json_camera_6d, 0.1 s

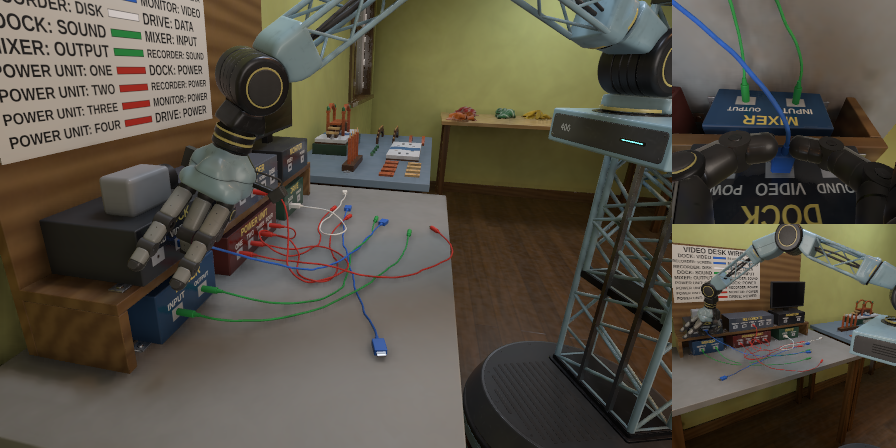R -221 39 677, -37 87 32, -17 28 -95, 9, tips 0 -18 158, 30 121 160, 0 14 160, -30 124 157. Camera 421, 2 -93 -35
{"arm": {"position": [-0.221, 0.039, 0.677], "rotation": [0.914, 0.404, -0.044, -0.168, 0.276, -0.946], "gripper": 0.009, "thumb": [0.000, -0.018, 0.158], "index": [0.030, 0.121, 0.160], "middle": [0.000, 0.014, 0.160], "ring": [-0.030, 0.124, 0.157]}}

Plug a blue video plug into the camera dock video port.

{"arm": {"position": [-0.227, 0.038, 0.678], "rotation": [0.913, 0.406, -0.046, -0.169, 0.274, -0.947], "gripper": 0.010, "thumb": [0.000, -0.017, 0.158], "index": [0.030, 0.124, 0.157], "middle": [0.000, 0.017, 0.161], "ring": [-0.030, 0.125, 0.158]}}
